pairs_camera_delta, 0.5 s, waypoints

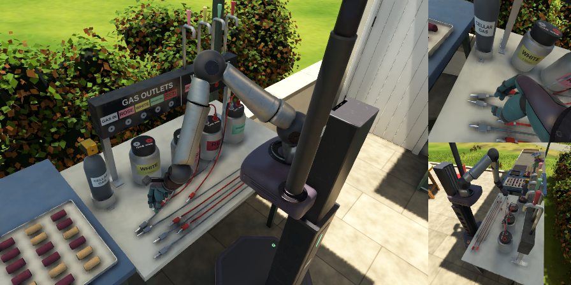R -226 246 1093, -20 93 32, -52 -38 77, 20, tips 15 29 125, 24 64 126, 6 65 125, -10 40 66, -21 39 59. Base. Camera 993, 5 -78 -62

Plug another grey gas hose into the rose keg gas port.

position x=-32 y=+64 z=+18 rotation rx=+18.7 ry=-7.1 rz=-11.4 grip=+1 thumb thumb_x=+0 thumb_y=+0 thumb_z=+0 index index_x=+0 index_y=+0 index_z=+0 middle middle_x=+0 middle_y=+0 middle_z=+0 ring ring_x=+0 ring_y=+0 ring_z=+0 little little_x=+0 little_y=+0 little_z=+0 | base forward=+0 left=+0 turn_left=+0.0
